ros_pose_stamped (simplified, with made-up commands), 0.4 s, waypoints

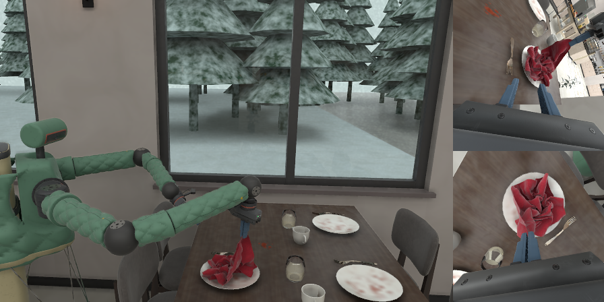R 712 -805 198, -4 11 -99, -34 93 12, 2. L 651 -495 148, 27 -81 -52, -59 -56 58, 41. Camera -31 -1874 843, 51 83 -23, 85 -52 1
right_pose: {position: {x: 0.7122, y: -0.8046, z: 0.1983}, orientation: {x: 0.175, y: -0.983, z: -0.056, w: 0.012}}
right_gripper: {position: 0.0018}
left_pose: {position: {x: 0.6514, y: -0.4945, z: 0.1476}, orientation: {x: 0.843, y: -0.222, z: 0.266, w: 0.412}}
left_gripper: {position: 0.0405}

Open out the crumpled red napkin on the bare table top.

right_pose: {position: {x: 0.7251, y: -0.7401, z: 0.2838}, orientation: {x: 0.174, y: -0.984, z: -0.023, w: 0.007}}
right_gripper: {position: 0.0030}
left_pose: {position: {x: 0.6641, y: -0.4681, z: 0.1768}, orientation: {x: 0.763, y: -0.371, z: 0.390, w: 0.359}}
